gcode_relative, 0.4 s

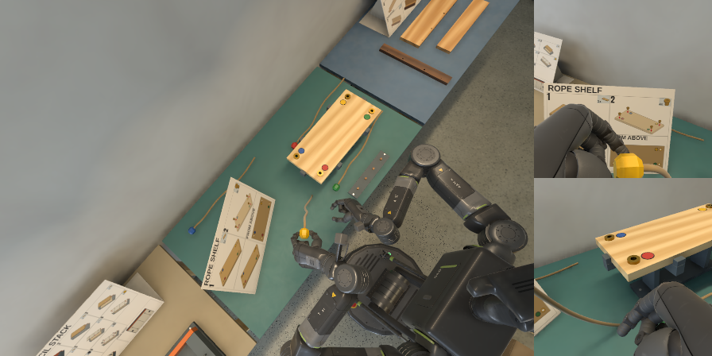R 450 -17 1036, 47 48 -74, 71 -70 0, 14, tips 15 26 124, 15 67 125, 6 43 74, -10 40 66, -21 39 60. L 470 141 1252, 45 -45 -77, -71 -70 0, 14, tips 16 -26 124, 16 -66 125, 7 -45 62, -10 -42 56, -22 -42 51. Base. Camera 394 227 2162, 30 -16 -94, -76 -64 -13

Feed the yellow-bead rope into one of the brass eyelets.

T1 G91 G1 X2.2 Y2.4 Z-8.0 A0.0 B0.0 C0.0 S13.6
T2 G91 G1 X1.0 Y-6.0 Z9.5 A-0.3 B-0.2 C0.6 S0.4
